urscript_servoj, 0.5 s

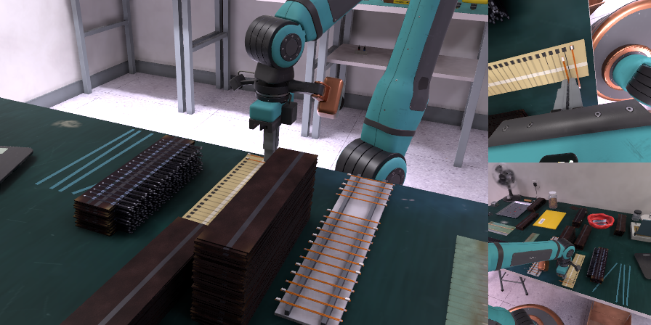R joints 31 -23 139 1 64 -118, 341 -169 32, 0 1 -100, -100 6 0, 2. Camera 1165 100 470, -82 -33 -47, -37 93 1
servoj([0.5491, -0.3942, 2.4200, 0.0099, 1.1144, -2.0663])
rq_move(250)

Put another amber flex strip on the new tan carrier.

servoj([0.5792, -0.3758, 2.4417, -0.0006, 1.0739, -2.0917])
rq_move(255)
